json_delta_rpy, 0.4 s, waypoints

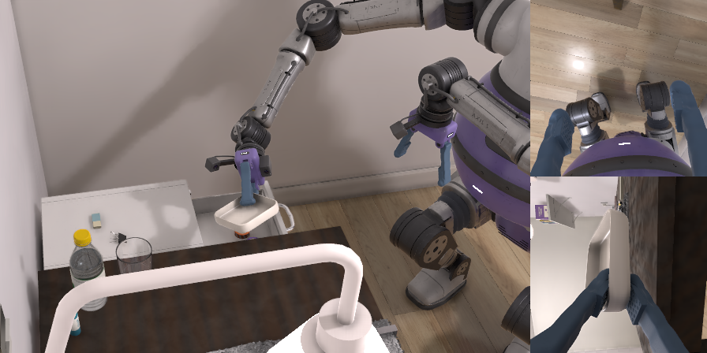R 664 -270 245, 66 74 -6, -24 14 -96, 7. L 369 -75 323, 0 0 -100, 0 -100 0, 100. Camera 1417 551 1286, -53 -54 -65, -75 66 5

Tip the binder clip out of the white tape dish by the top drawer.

{"right": {"position": {"x": 1.5, "y": -21.2, "z": 7.3}, "rotation": {"roll": 8.2, "pitch": 12.3, "yaw": -8.2}, "grip": 0.01}, "left": {"position": {"x": -0.1, "y": 0.0, "z": 0.0}}}
